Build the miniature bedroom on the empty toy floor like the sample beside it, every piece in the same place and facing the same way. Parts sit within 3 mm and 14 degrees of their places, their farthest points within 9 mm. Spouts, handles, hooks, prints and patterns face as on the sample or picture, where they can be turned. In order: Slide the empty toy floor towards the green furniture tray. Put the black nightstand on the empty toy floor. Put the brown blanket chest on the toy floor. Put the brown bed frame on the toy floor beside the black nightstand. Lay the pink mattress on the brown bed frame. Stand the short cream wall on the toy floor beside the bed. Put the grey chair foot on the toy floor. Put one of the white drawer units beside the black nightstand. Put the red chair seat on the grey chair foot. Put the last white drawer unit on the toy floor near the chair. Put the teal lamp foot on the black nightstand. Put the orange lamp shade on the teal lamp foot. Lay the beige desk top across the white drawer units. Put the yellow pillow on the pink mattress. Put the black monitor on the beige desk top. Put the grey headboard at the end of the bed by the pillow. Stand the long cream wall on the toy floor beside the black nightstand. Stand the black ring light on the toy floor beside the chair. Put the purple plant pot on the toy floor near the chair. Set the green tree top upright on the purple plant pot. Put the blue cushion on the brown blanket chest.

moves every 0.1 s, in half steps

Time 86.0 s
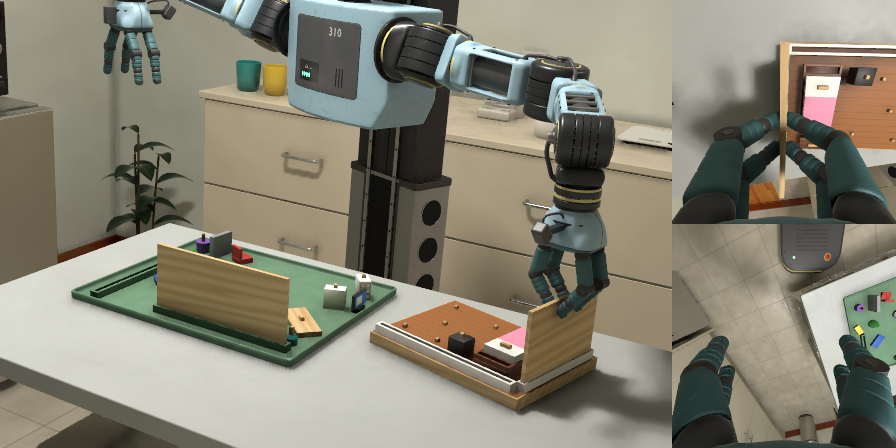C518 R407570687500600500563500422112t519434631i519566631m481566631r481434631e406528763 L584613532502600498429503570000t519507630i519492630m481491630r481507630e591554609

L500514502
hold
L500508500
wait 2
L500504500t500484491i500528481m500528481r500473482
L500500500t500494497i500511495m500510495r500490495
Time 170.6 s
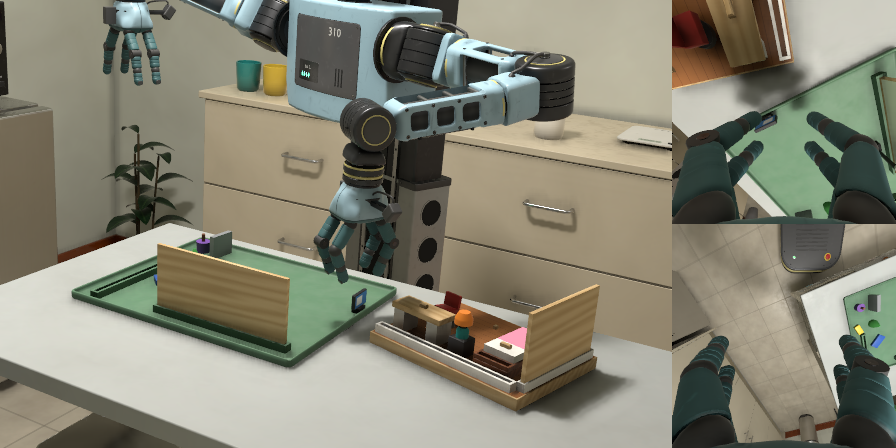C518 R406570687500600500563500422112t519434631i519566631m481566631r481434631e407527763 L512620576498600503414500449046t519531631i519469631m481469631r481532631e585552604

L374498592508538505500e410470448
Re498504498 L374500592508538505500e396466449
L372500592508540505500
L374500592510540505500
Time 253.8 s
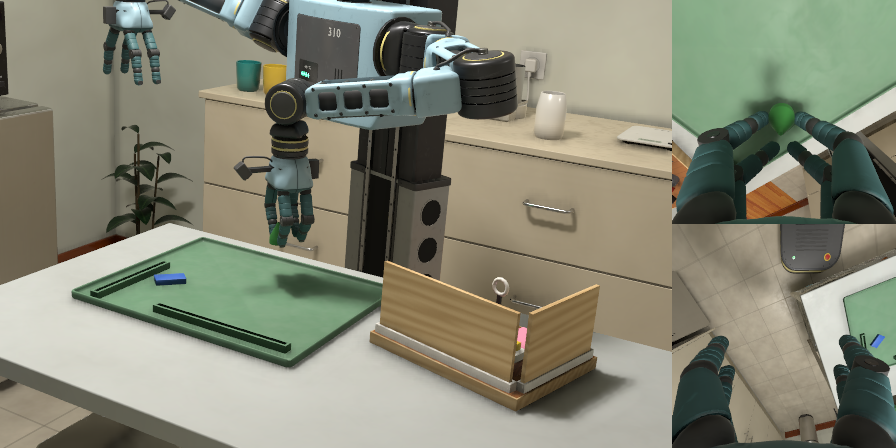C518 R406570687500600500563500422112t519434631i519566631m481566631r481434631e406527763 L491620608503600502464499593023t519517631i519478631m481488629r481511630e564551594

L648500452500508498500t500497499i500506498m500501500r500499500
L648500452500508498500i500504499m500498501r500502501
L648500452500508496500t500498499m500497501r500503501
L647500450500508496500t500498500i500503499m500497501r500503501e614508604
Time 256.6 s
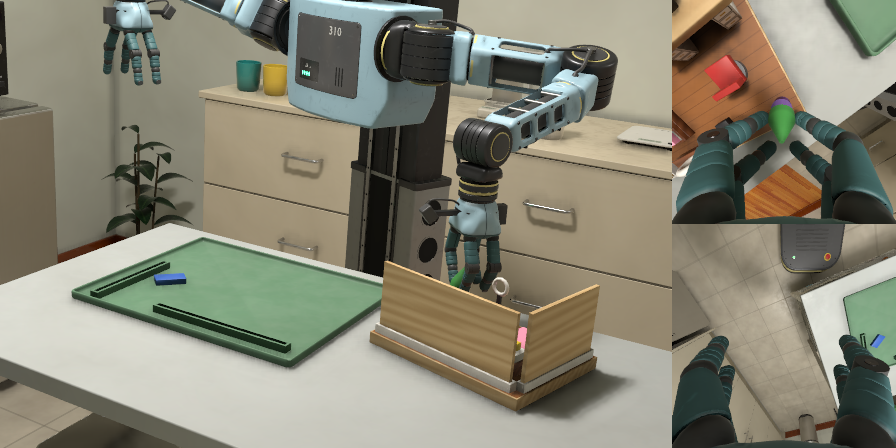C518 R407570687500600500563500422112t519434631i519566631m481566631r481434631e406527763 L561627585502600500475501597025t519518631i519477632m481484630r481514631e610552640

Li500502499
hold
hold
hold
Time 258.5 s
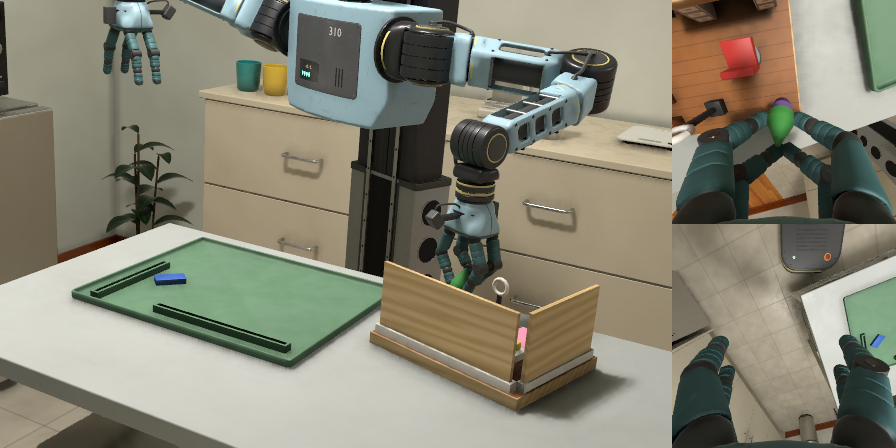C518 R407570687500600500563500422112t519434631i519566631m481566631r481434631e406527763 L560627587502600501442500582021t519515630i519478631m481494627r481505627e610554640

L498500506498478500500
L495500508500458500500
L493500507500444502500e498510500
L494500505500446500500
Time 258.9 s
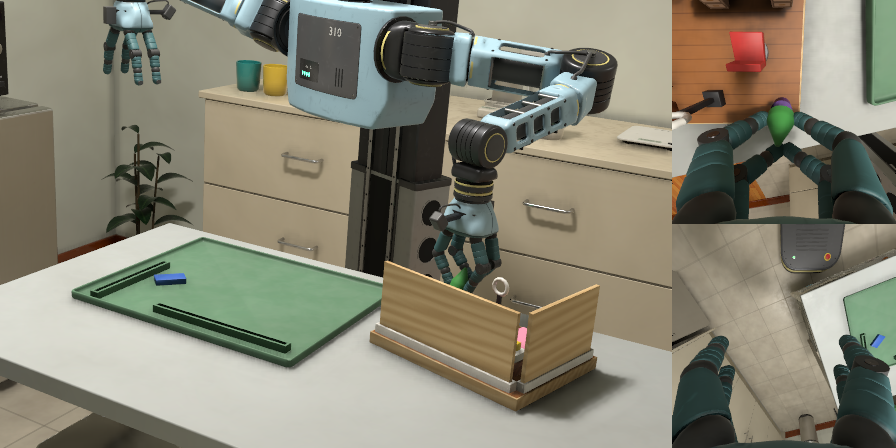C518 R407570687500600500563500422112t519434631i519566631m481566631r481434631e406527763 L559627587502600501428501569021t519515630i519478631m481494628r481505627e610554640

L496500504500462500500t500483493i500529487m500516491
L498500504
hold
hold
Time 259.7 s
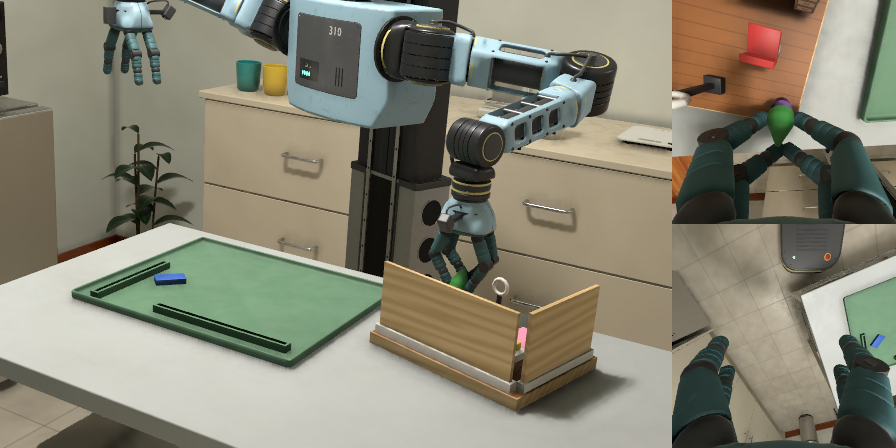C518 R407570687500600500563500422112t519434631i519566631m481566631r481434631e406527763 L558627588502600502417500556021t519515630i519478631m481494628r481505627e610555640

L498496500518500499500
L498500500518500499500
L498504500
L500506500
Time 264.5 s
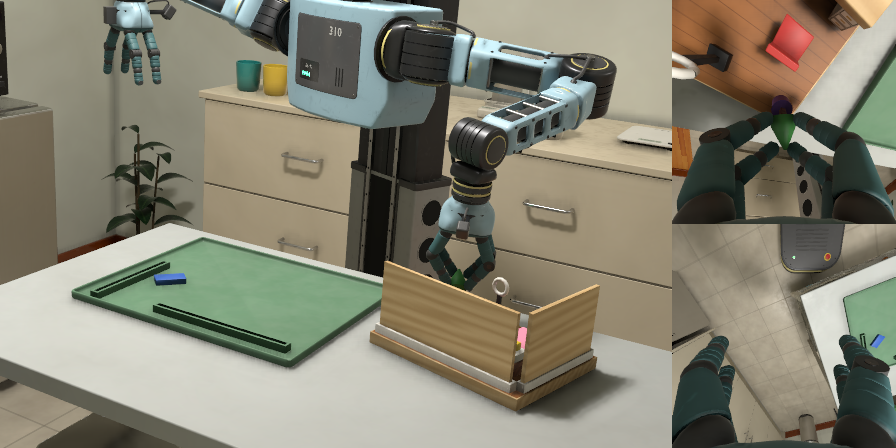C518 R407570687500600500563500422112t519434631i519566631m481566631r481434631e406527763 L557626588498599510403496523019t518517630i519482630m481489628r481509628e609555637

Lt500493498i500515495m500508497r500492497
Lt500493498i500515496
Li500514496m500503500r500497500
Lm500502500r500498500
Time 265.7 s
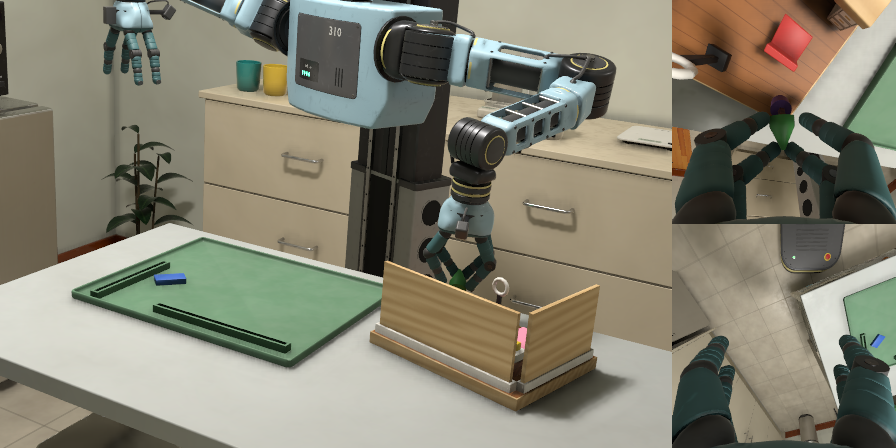C518 R407570687500600500563500422112t519434631i519566631m481566631r481434631e406527763 L557626588498599510403496523030t519523629i519477630m481489628r481508628e609555636

Lt500501501i500496501
Lt500501501
Lt500501501i500499501
Lt500501501
Lt500501501i500501500
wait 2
Lm500502500r500498500
hold
Lm500502500r500498500
Lm500502500r500498500
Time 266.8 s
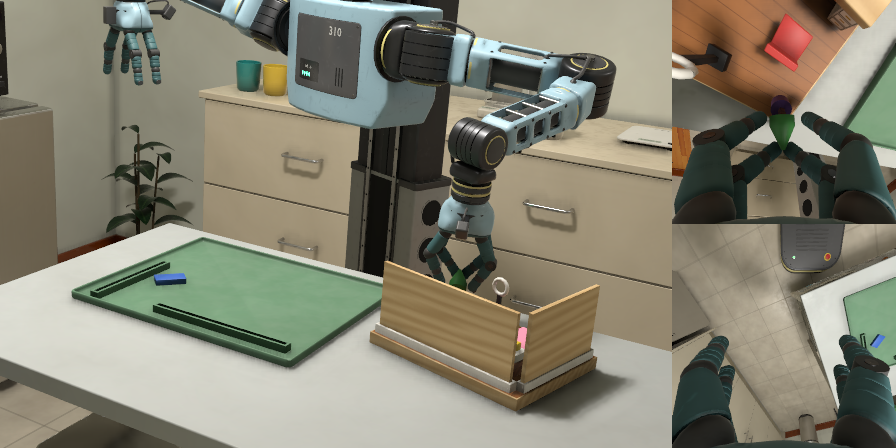C518 R407570687500600500563500422112t519434631i519566631m481566631r481434631e406527763 L557626588498599510403496523035t518525631i519474631m481491628r481507628e609555636

Lm500502500r500498500
Lm500502500
Lm500502500r500499500
hold
Lm500502500
Lm500503500
hold
Lr500498500
Lm500503499
hold
L500500504492498501500
L501502508484498503500
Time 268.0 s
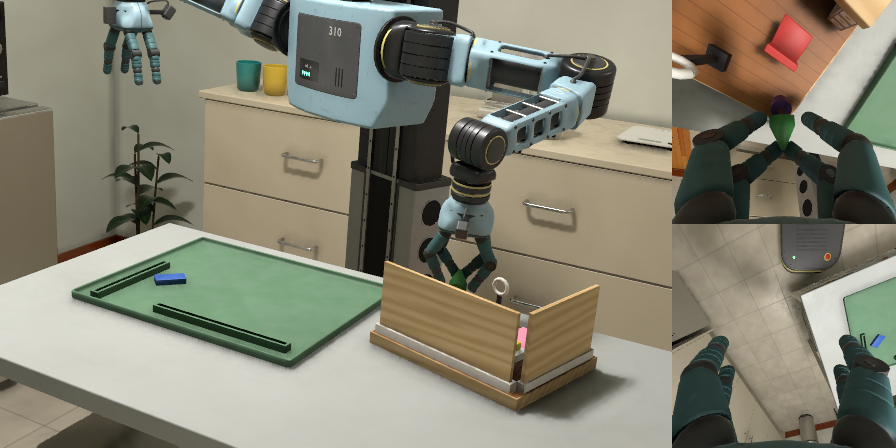C518 R407570687500600500563500422112t519434631i519566631m481566631r481434631e406527763 L557626588498600510403496523035t518525631i519474631m481493630r481506630e609555637

L503506512474498504500
L505508514465498505500e515508563
L503508514461496505500e516506572
L503508512459496507500e512492569
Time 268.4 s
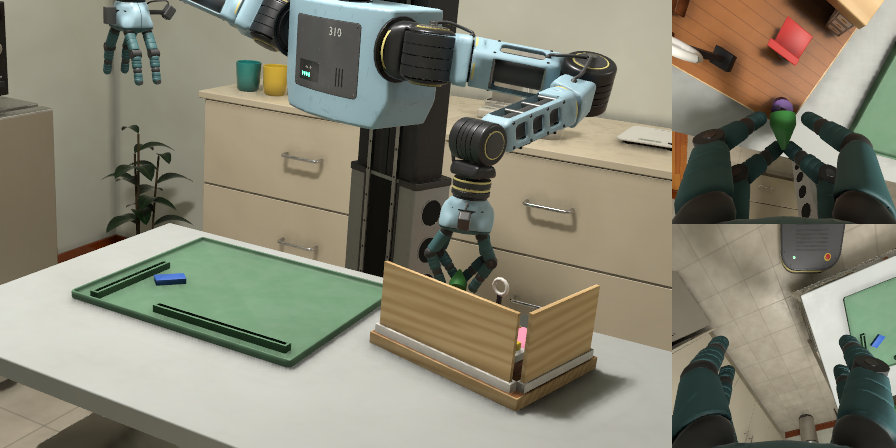C518 R407570687500600500563500422112t519434631i519566631m481566631r481434631e406527763 L557628589496600492403498522035t518525631i519474631m481493630r481506630e612556647

L503508512461496505500e513474563
L503510512461498505500e508464555
L501508510467498505500e506466545
L501506510473498506500e503476534
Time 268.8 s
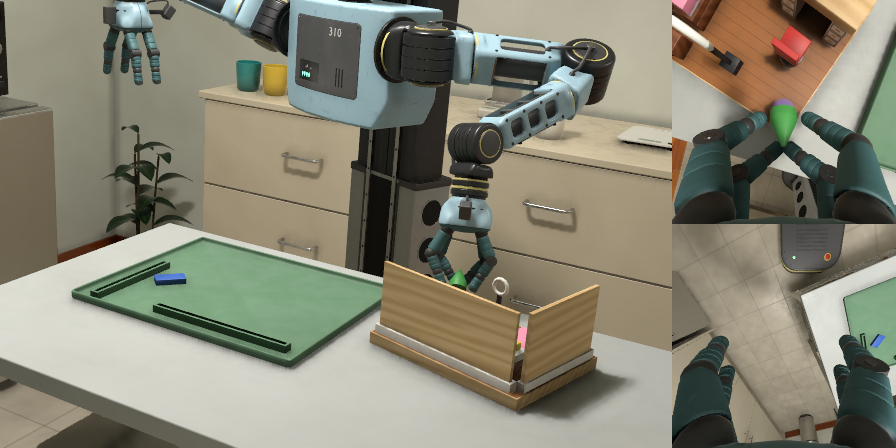C518 R406570687500600500563500422112t519434631i519566631m481566631r481434631e406527763 L557629590494595469402500521035t518525631i519474631m481493630r481506630e613551656

hold
L502500504492500501500
hold
hold
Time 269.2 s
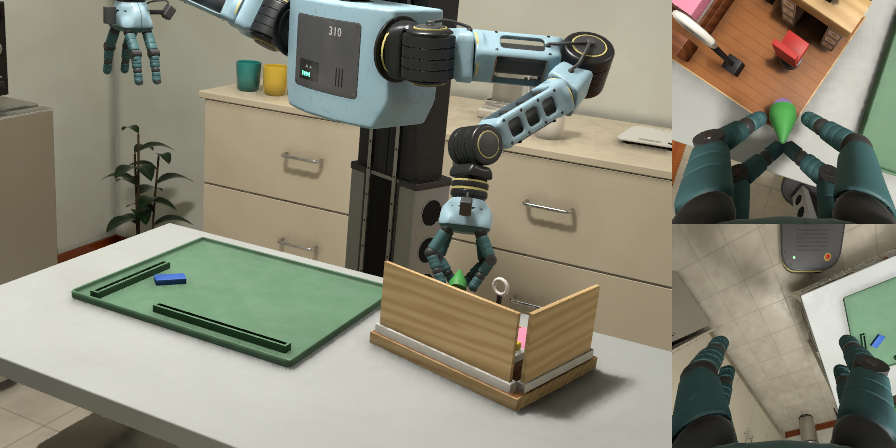C518 R407570687500600500563500422112t519434631i519566631m481566631r481434631e406527763 L557630591492592463402500520035t518525631i519474631m481493630r481506630e614550659

hold
L502498500e500492496
L502498498e499484488
Le499488490
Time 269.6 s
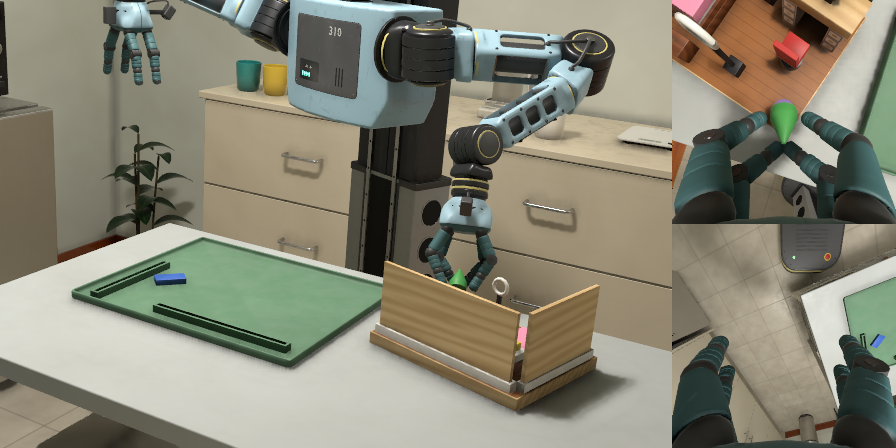C518 R407570687500600500563500422112t519434631i519566631m481566631r481434631e406527763 L557630590493592463402500520035t518525631i519474631m481493630r481506630e614549658

hold
hold
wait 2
Lt500495500i500504500m500490501r500511501
hold
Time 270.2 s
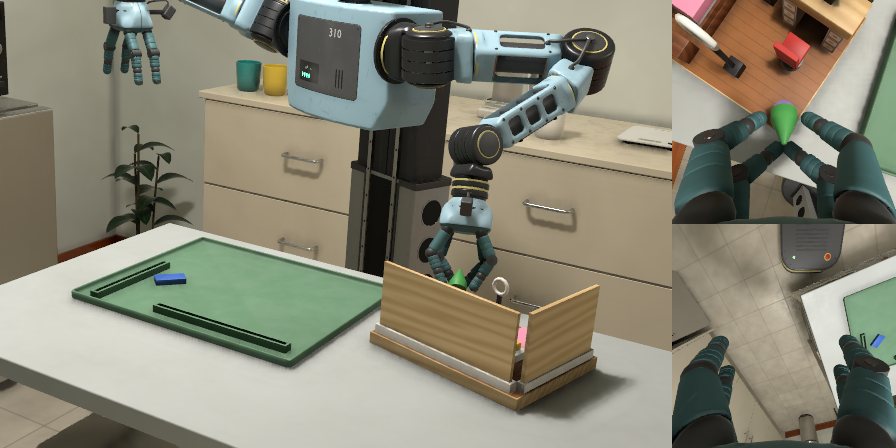C518 R406570687500600500563500422112t519434631i519566631m481566631r481434631e406528763 L557630590493593463402500520033t518524631i519475631m481492630r481508630e613548658

Lt500495500i500504500r500510501
Lt500496500i500504500
Li500504500
Lt500498499i500504499m500504499r500496499
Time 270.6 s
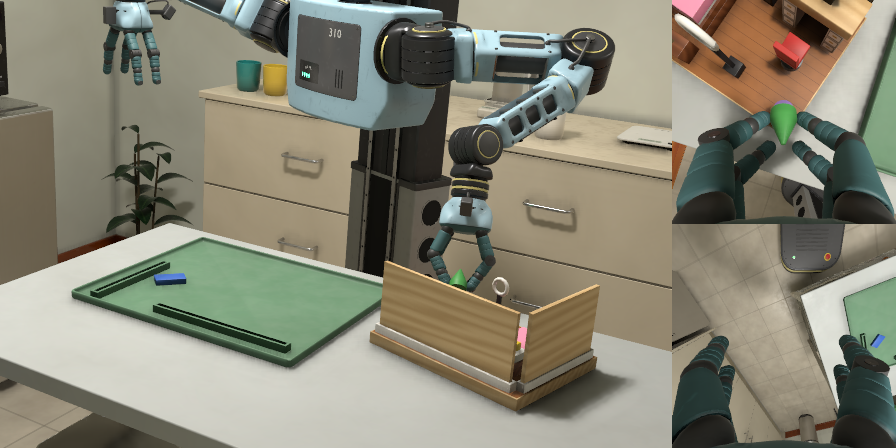C518 R406570687500600500563500422112t519434631i519566631m481566631r481434631e406528763 L557630590493593463402500520025t518520631i519479631m481483631r481517631e613548658

Lt500494498i500509497m500510497r500490497
L502498502502500500500t500491497i500514495m500515495r500485495
L502494502508500499500t500491497i500514495e498480480
L502488504518500495500t500491497r500492497e493464457
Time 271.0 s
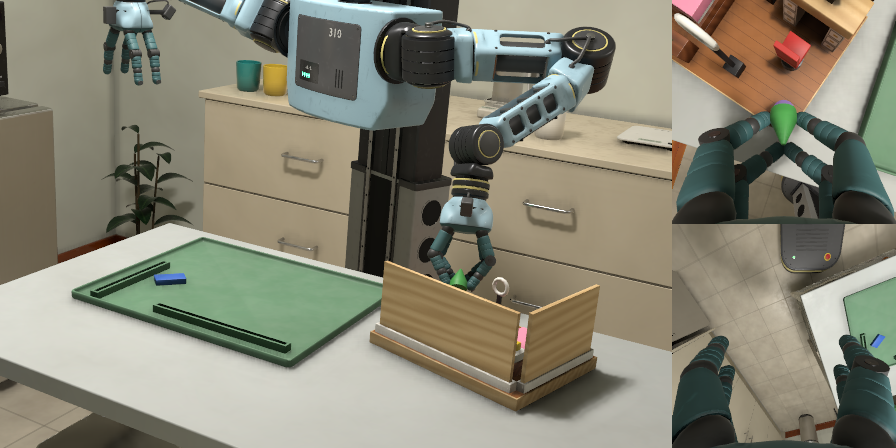C518 R407570687500600500563500422112t519434631i519566631m481566631r481434631e406528763 L558629590493594465402500520023t518519631i519480631m481494628r481507628e613547657

L502484502535500493500t500493498i500511497m500502499r500497499
L500480498549500490500t500494498i500509497m500500501r500499500
L498480494557498489500t500496499i500507498m500498501r500501501
L497480492561500489500i500506498m500498501r500502501
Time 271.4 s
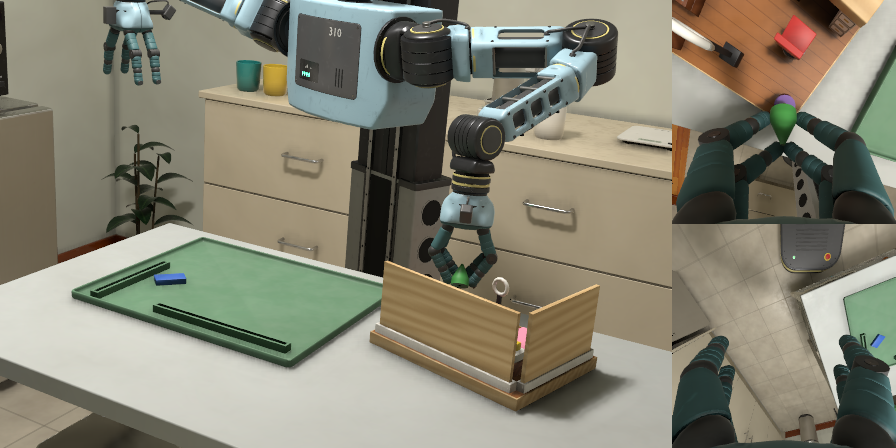C518 R406570687500600500563500422112t519434631i519566631m481566631r481434631e406527763 L558627590498599488402500520023t518519631i519479631m481493629r481507628e611542644

L497480488561500489500t500497500i500505499m500498501r500503501
L495482486561500489500m500497501r500503501
L495484486561500489500t500498499i500504499m500497501r500503501
L495488486559500489500t500498499i500503499m500497501r500503501
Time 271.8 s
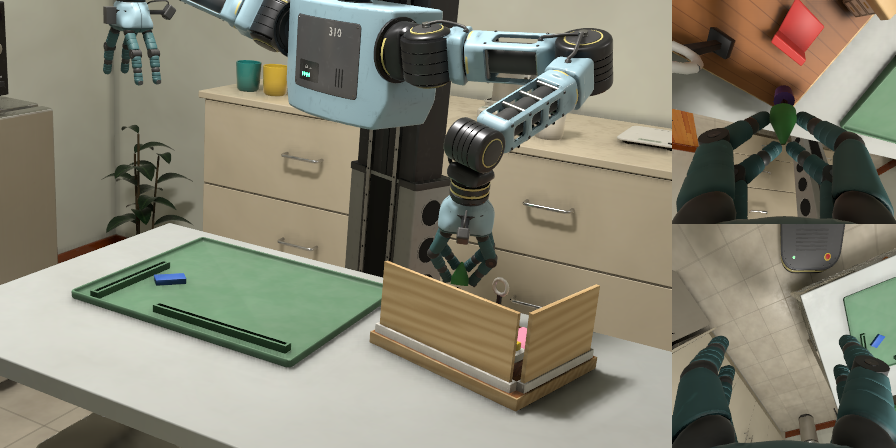C518 R407570687500600500563500422112t519434631i519566631m481566631r481434631e406527763 L557624588505596529402499520024t518519631i519479631m481490630r481510630e605544627

L495492488549500490500m500497501r500503501
L497494490535500493500i500504499m500499500r500501500
L498496496520500496500t500496499i500506498m500502499r500498499
Li500508498m500503499r500496499
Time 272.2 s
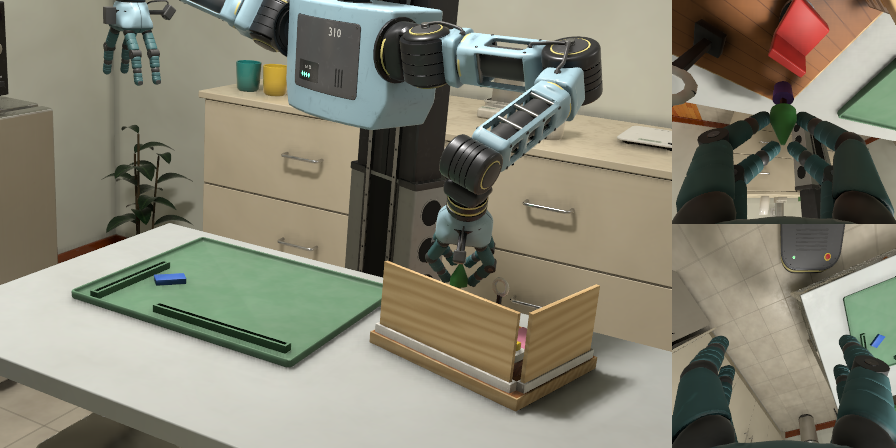C518 R407570687500600500563500422112t519434631i519566631m481566631r481434631e406527763 L557623587508587548402499520024t518519631i519479631m481489630r481511630e598547617

Lt500495499m500504499r500496499
Li500508498
Li500507499m500501500r500499500
Lt500497499i500505499m500498500r500502500
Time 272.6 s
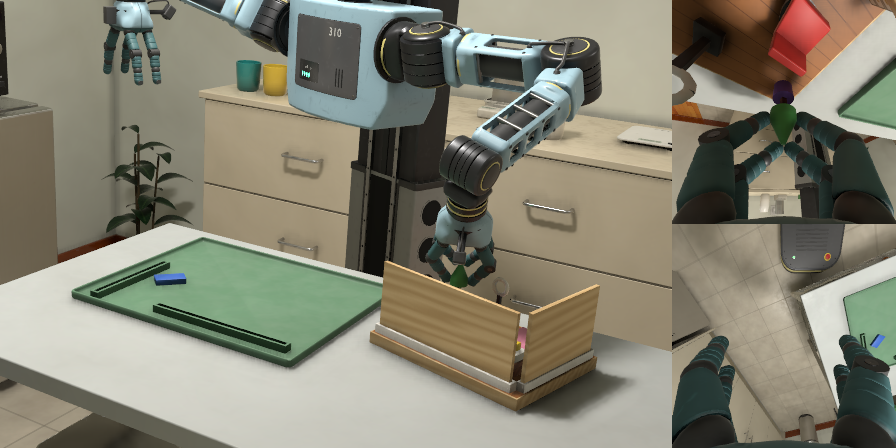C518 R407570687500600500563500422112t519434631i519566631m481566631r481434631e406527763 L557623587509587548402499520024t518519631i519479631m481492629r481508629e597547616

Lt500498499i500504499m500497501r500503501
Li500503499m500496501r500504501
L500502502t500499499
L500506502t500498500i500504499m500499501r500501501
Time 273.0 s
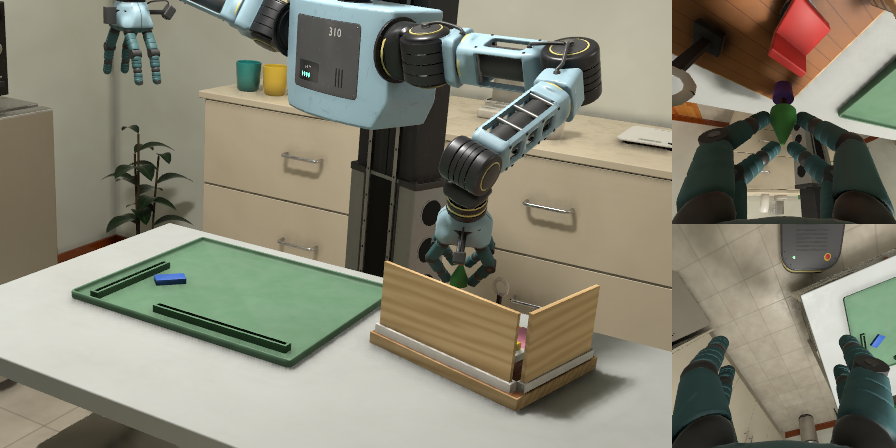C518 R407570687500600500563500422112t519434631i519566631m481566631r481434631e406527763 L557623587509587548402499520025t518519631i519479631m481489630r481511630e597547616

L500510502t500496499i500507498m500502499r500498499
L500510502t500493499i500510497m500506498r500494498
L500508502t500494498m500505498r500495498
Lt500495499i500508498m500502499r500498499
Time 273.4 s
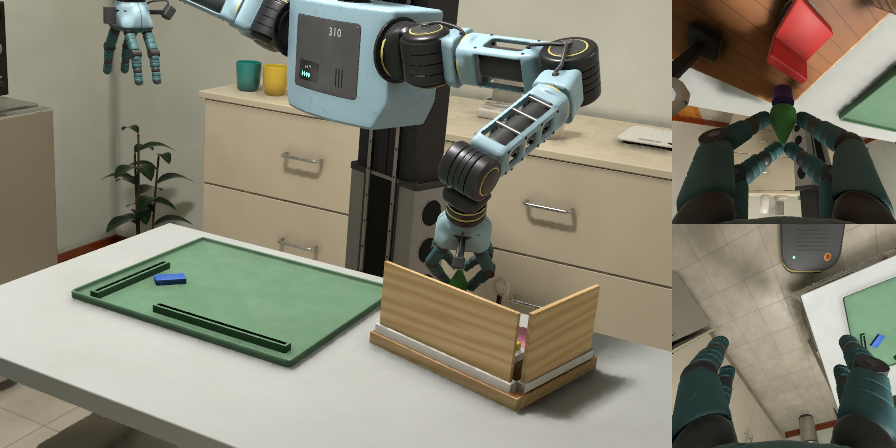C518 R407570687500600500563500422112t519434631i519566631m481566631r481434631e406527763 L557625587509587548402499520023t518518631i519479631m481492629r481508628e597547615

L502502502t500497499i500506499m500498501r500502501
Lt500498499i500505499m500497501r500503501
Li500504499m500496501r500504501
Lt500498500i500503499m500497501r500503501
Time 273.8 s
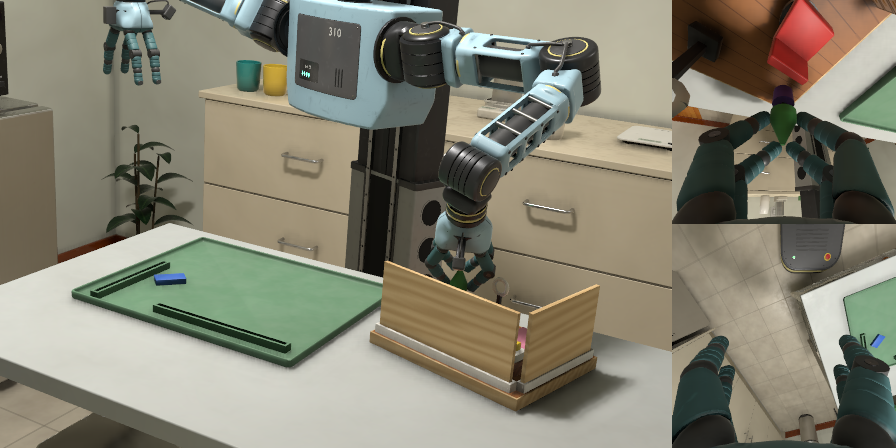C518 R407570687500600500563500422112t519434631i519566631m481566631r481434631e406527763 L557625587509587548402499520024t518519631i519479631m481489629r481511629e597547615

L500500504i500504499m500499501
Lt500495499i500507498m500503499r500497499
Lt500493498i500511497m500506498r500494498
Lt500486495i500521492m500516493r500484493
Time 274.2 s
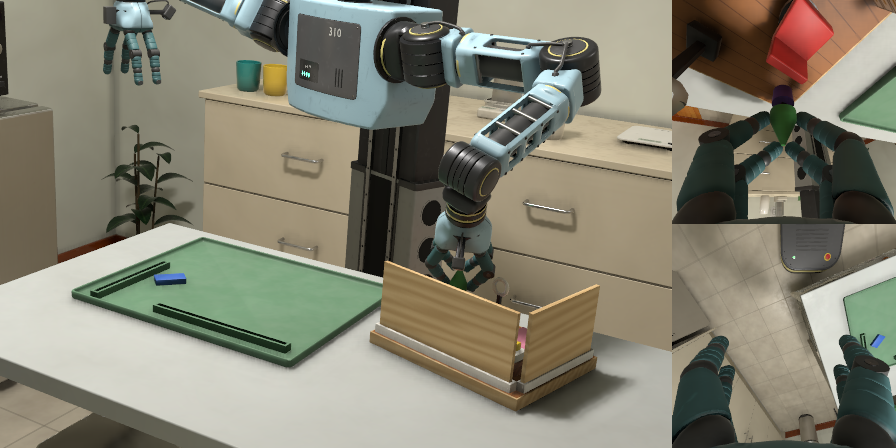C518 R407570687500600500563500422112t519434631i519566631m481566631r481434631e406527763 L557625587509587548402499520023t518518631i519480631m481492629r481508629e597547615

Lt500479491i500532484m500524486r500476486
Lt500478490i500533483m500523486r500477486
L500502502
L502506502t500480491i500532484m500520487r500480487
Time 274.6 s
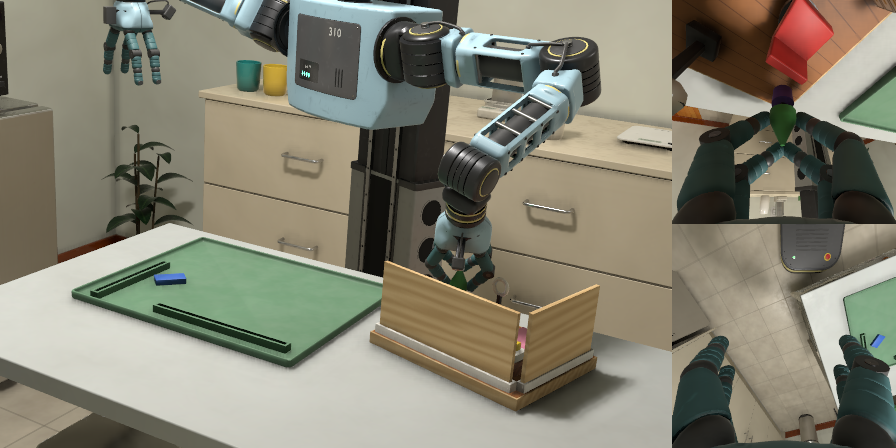C518 R407570687500600500563500422112t519434631i519566631m481566631r481434631e406527763 L557625587509587548402499520021t518517630i519480631m481495628r481505628e597547615

L502512502t500481492i500531485m500520488r500480488
L502512502
hold
Lm500519488r500481488
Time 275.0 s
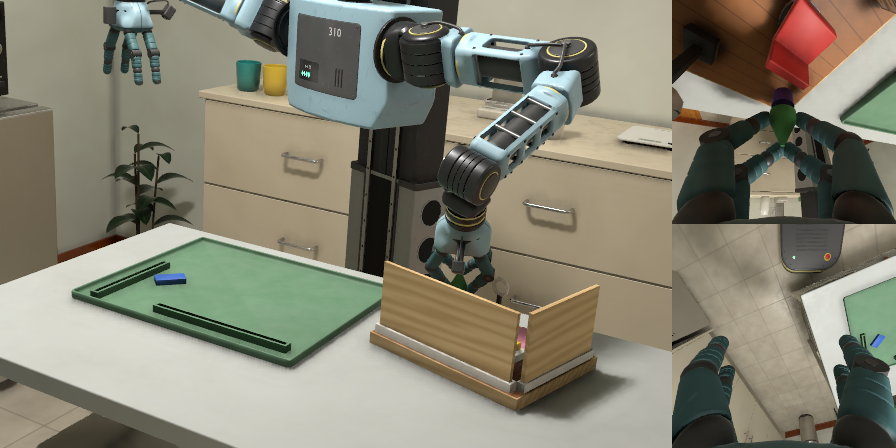C518 R406570687500600500563500422112t519434631i519566631m481566631r481434631e406527763 L557626587509587548402499520021t518517630i519480631m481495628r481505628e596547615

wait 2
L500500502t500490497i500516494m500510495r500490495
Lt501500500i500499500m500501500r500500501
Lt500502500i500498500m500498500r500502500
L502500502t500504500i500496500m500496500r500504500
Lt500509500i500492500m500485501r500514501
L502494502t500510500i500491500m500484502r500516502
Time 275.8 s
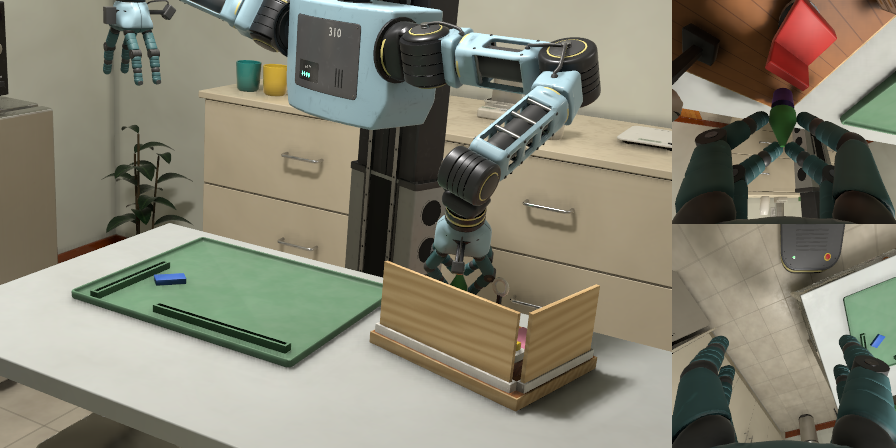C518 R407570687500600500563500422112t519434631i519566631m481566631r481434631e406527763 L557626587509587548402499520031t518522631i519475631m481489629r481511629e596547615

L500478502t500505500i500497500m500486502r500514502
L498458504i500501500m500491501r500509501e511504511
L494438503i500503500m500495501r500505501
L483432507498504500500t500499500
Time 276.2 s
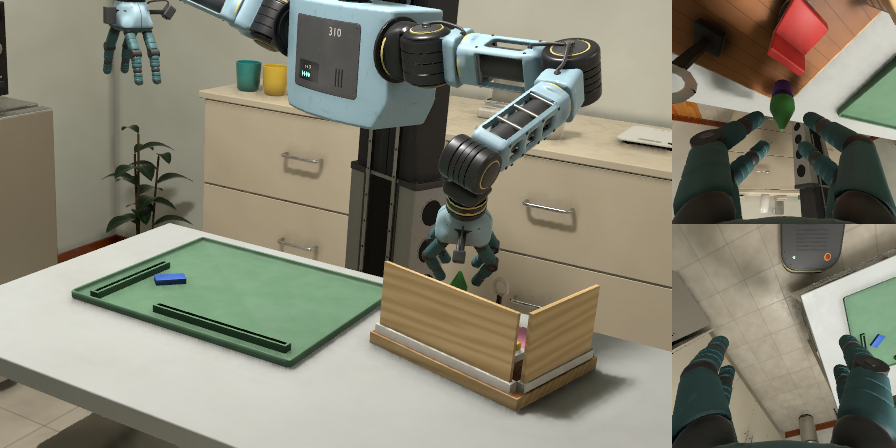C518 R407570687500600500563500422112t519434631i519566631m481566631r481434631e406527763 L556621587508587548402499520039t518527631i519472631m481475631r481524631e598548617

L449444510496510500500r500502500
L410462517492520501500m500499500
L374480522490528503500r500501500
L358490524488534505500
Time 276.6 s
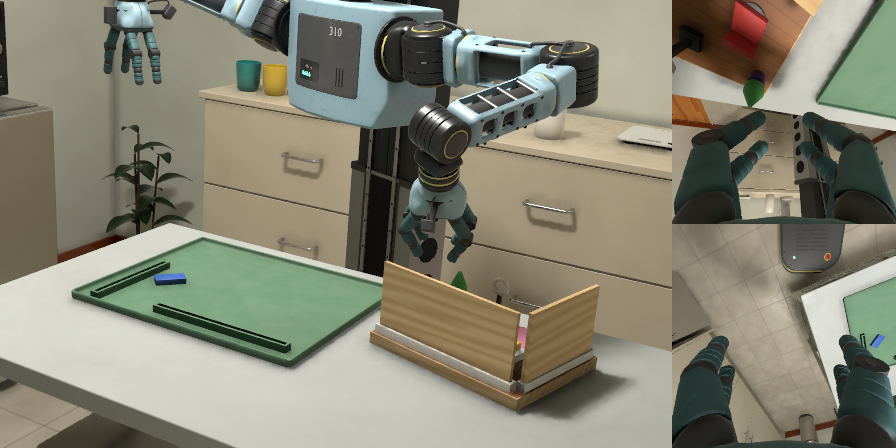C518 R407570687500600500563500422112t519434631i519566631m481566631r481434631e406527763 L544613589512589543404499529038t518527631i519473631m481474631r481526631e595548613

L351496528485538507500
L349498530483540509500
L349498530483542511500
L349498530483544513500
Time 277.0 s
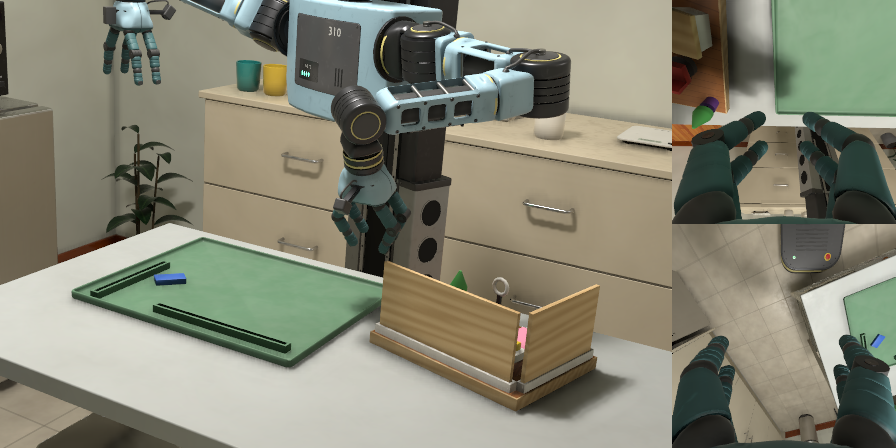C518 R407570687500600500563500422112t519434631i519566631m481566631r481434631e406527763 L519613592518593531414500550038t518527631i519473631m481474631r481526631e580551601

L349498528483546515500
L349500528485548515500
L349500528485548517500e368512467
L349500528487546517500e369508477
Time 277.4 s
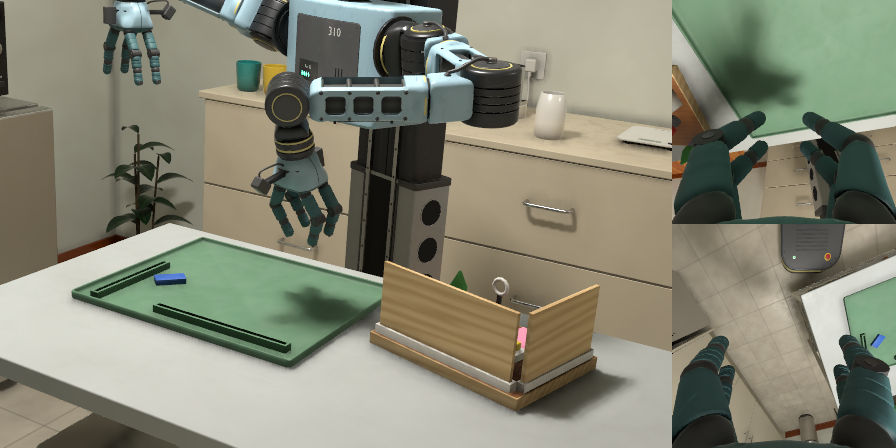C518 R406570687500600500563500422112t519434631i519566631m481566631r481434631e406527763 L496613596518596519428500570038t518527631i519473631m481474631r481526631e559554593

L349506528486544519500e371502487
L351514526488544519500e368508499
L354526524489542517500
L358538524491538517500
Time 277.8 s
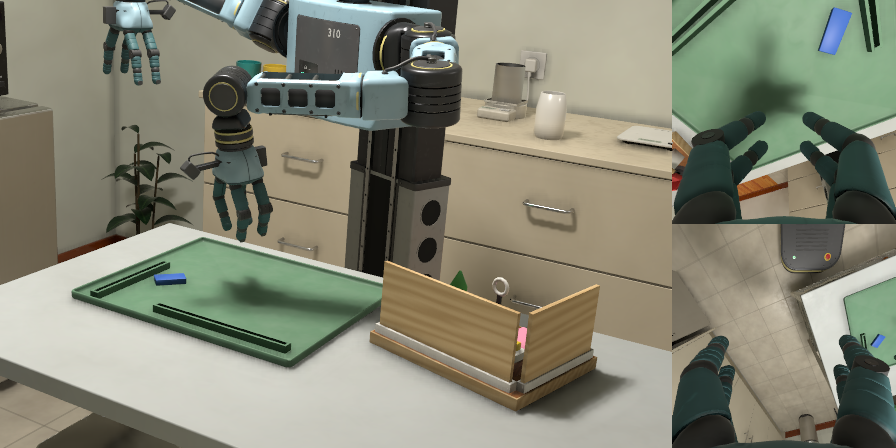C518 R406570687500600500563500422112t519434631i519566631m481566631r481434631e407527763 L470614600513599508449500586038t518527631i519473631m481474631r481526631e537555592

L372558524493532515500
L390572519495526514500
L425570512495518510500
L457560507497510508500
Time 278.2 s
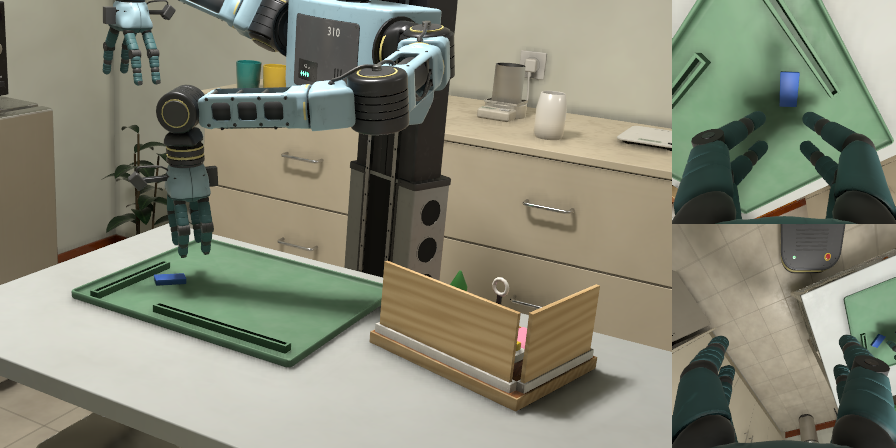C518 R406570687500600500563500422112t519434631i519566631m481566631r481434631e406527763 L449624603507600503466500594038t518527631i519473631m481474631r481526631e520560597

L484540503
L496522500
hold
hold
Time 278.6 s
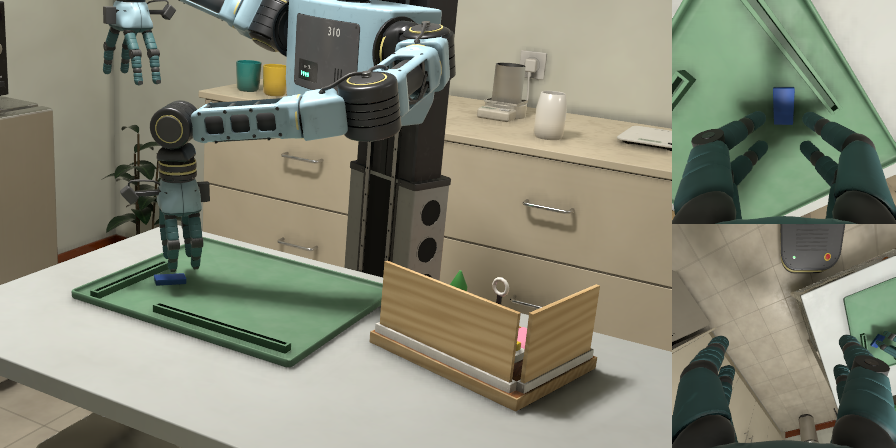C518 R406570687500600500563500422112t519434631i519566631m481566631r481434631e406527763 L445631604505600502468500595038t518527631i519473631m481474631r481526631e518563598

hold
L502500500
hold
hold
L504500500
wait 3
L504516500t500499500i500503500m500503500r500497500
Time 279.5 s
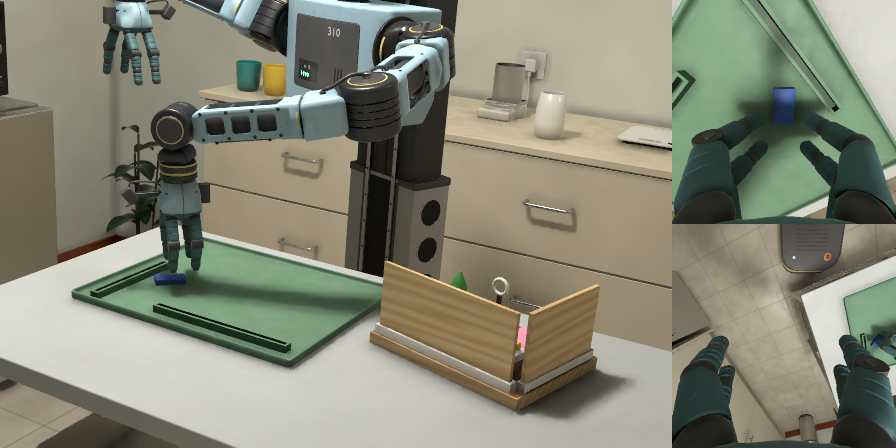C518 R406570687500600500563500422112t519434631i519566631m481566631r481434631e406527763 L445631604504600502468499595038t518527631i519473631m481474631r481526631e518563598

L504534500498500500500t500493499i500511498m500511498r500489498
L504544500t500498500i500504499m500504499r500496499
L502538500t500492498i500512497m500512497r500488497
L502524502t500502501i500496501m500495501r500505501
